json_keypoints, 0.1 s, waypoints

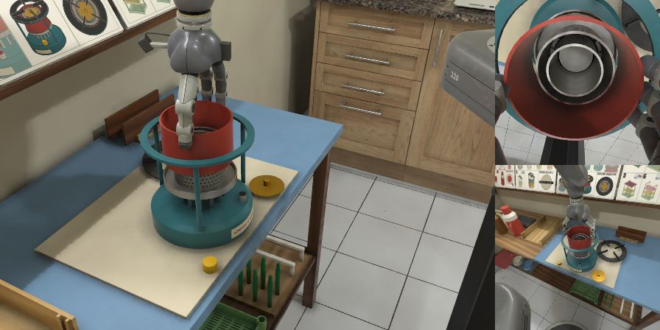R 504 -315 258, 3 -1 -100, -40 -92 0, 136, tips 0 -84 176, 30 69 178, 0 75 178, -30 68 178. Base. Camera 607 543 716, -19 -81 -56, -97 23 0
{"arm": {"points": [501.1, -313.5, 377.8, 535.7, -243.1, 258.1, 473.2, -386.0, 257.6], "thumb": [0.0, -84.4, 175.5], "index": [30.3, 68.9, 177.6], "middle": [0.0, 75.0, 178.4], "ring": [-30.3, 68.2, 177.8]}, "base": [0.0, 0.0, 0.000]}

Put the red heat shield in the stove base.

{"arm": {"points": [500.0, -312.6, 353.6, 532.1, -249.9, 233.5, 475.1, -379.2, 233.9], "thumb": [0.0, -71.3, 178.8], "index": [30.3, 60.0, 178.2], "middle": [0.0, 68.7, 179.4], "ring": [-30.3, 59.3, 179.3]}, "base": [-0.2, 0.0, 0.000]}
